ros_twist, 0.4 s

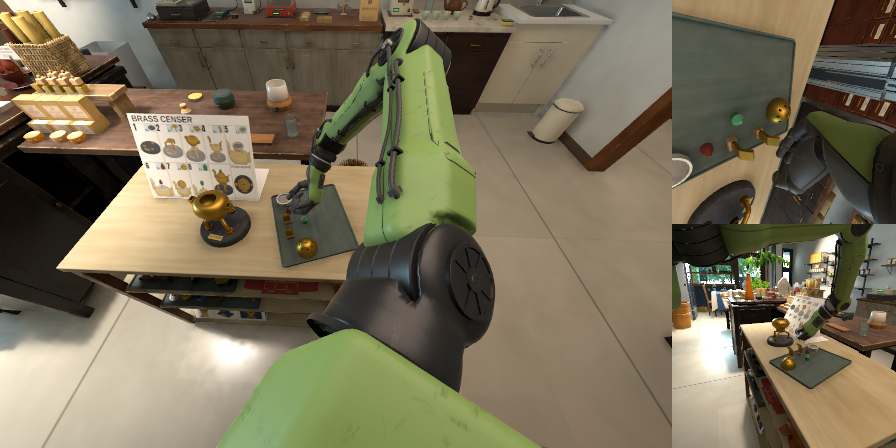R 448 -383 141, 69 51 -51, -72 45 -53, 20, tips 15 30 124, 24 65 126, 6 65 126, -10 40 66. Base. Head -58 54. Camera 89 -62 661, 31 -50 -81, -85 -53 0

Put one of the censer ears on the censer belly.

twist: {linear: {x: 0.000, y: -0.001, z: -0.091}, angular: {x: 0.00, y: 0.00, z: 0.00}}
gripper: {position: 0.020}
thumb: {thumb_x: 0.000, thumb_y: 0.000, thumb_z: 0.000}
index: {index_x: 0.000, index_y: 0.000, index_z: 0.000}
middle: {middle_x: 0.000, middle_y: 0.000, middle_z: 0.000}
ring: {ring_x: 0.000, ring_y: 0.000, ring_z: 0.000}
cmd_vel: {linear: {x: 0.000, y: 0.000}, angular: {z: 0.000}}
head: {pan: 0.00, tilt: 0.00}
